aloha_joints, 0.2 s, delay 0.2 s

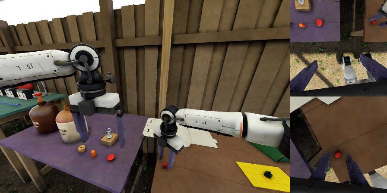R joints 99 11 -105 76 -78 79 -77, 508 -25 47, 0 0 -100, -65 -76 0, 46. L joints 128 46 -101 107 -60 98 -119, 392 200 248, 0 0 -100, 0 -100 0, 128. Torso joints 291. Base. Head 10 20. Camera 162 16 501, 93 16 -34, 17 -99 0
[2.233, 0.801, -1.762, 1.870, -1.049, 1.715, -2.077, 1.00, 1.724, 0.184, -1.831, 1.324, -1.367, 1.386, -1.338, 0.36, 0.291, 0.000, 0.000, 0.000, 0.170, 0.348]

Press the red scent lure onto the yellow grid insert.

[2.234, 0.801, -1.762, 1.870, -1.049, 1.715, -2.077, 1.00, 1.683, 0.174, -1.850, 1.308, -1.395, 1.351, -1.340, 0.36, 0.291, 0.000, 0.000, 0.000, 0.170, 0.348]
